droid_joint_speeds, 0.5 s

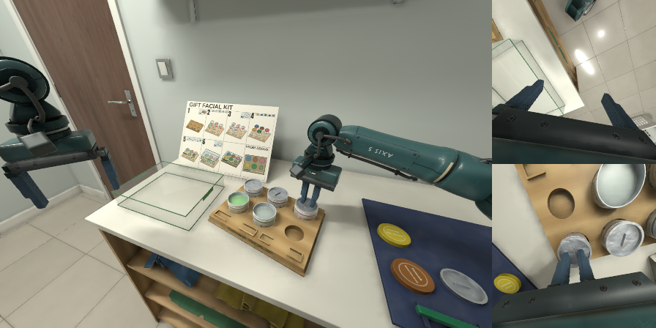R joints 93 38 -84 93 -88 97 -88, 496 -173 68, 1 -1 -100, 60 80 0, 16. L joints 143 65 -125 105 -67 99 -115, 399 350 174, 0 0 -100, -50 87 0, 110. Torso joints 247. Base. Camera 120 1 400, 87 1 -49, 1 -100 0

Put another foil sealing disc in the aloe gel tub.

[0.05, 0.62, 0.09, 0.52, 0.12, 0.11, 0.69, 0.85, 0.00, 0.00, 0.00, 0.00, 0.00, 0.00, 0.00, 0.00, 0.000, 0.000, 0.000, 0.000]
